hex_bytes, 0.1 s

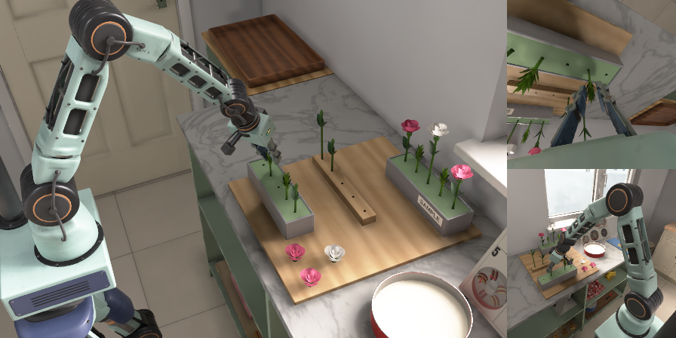R -8 900 1140, 27 89 37, -84 3 55, 23. Base. Camera 1042, -4 64 77, 100 6 0

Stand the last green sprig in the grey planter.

800800800800800800B17800800800
